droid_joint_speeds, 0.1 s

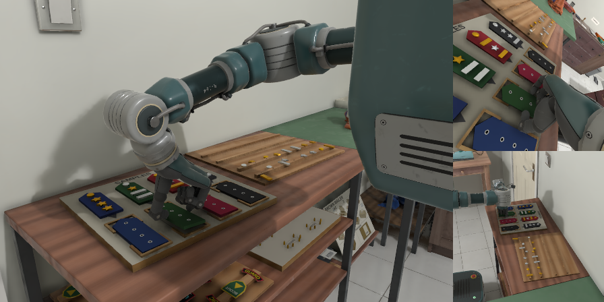R joints 85 -1 -104 92 -98 107 4, 435 86 872, 7 11 -99, 2 -99 -11, 26, tips 17 19 107, 17 75 108, 6 45 63, -10 43 56, -22 41 51. Torso joints 687. Base. Camera -37 399 1175, 70 -65 -30, -68 -73 -1

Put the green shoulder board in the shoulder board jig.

[-0.03, -0.01, -0.02, -0.02, -0.02, -0.02, 0.00, 0.89, 0.000, 0.000, 0.000, 0.000, 0.000, 0.000, 0.000, 0.000, 0.000, 0.000, 0.000, 0.000, 0.000, 0.000, 0.000, 0.000, 0.000, 0.000, 0.00]
